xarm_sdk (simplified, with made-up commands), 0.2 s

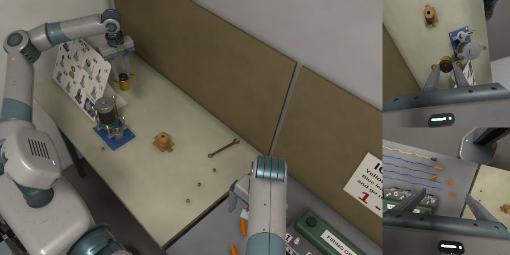R 424 -428 317, 0 0 -100, 0 100 0, 128. L 599 377 263, 1 1 -100, -97 25 -1, 39. Base. Camera 11 -585 1202, 47 45 -76, 69 -72 1
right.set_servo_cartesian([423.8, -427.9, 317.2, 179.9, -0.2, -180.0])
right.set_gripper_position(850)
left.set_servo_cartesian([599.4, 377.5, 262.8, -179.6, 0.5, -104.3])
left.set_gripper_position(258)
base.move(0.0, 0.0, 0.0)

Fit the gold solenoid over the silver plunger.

right.set_servo_cartesian([423.2, -428.1, 317.2, 179.9, -0.1, -180.0])
left.set_servo_cartesian([539.4, 345.0, 296.9, -180.2, 0.0, -99.8])
left.set_gripper_position(0)
base.move(0.0, -0.1, 0.0)
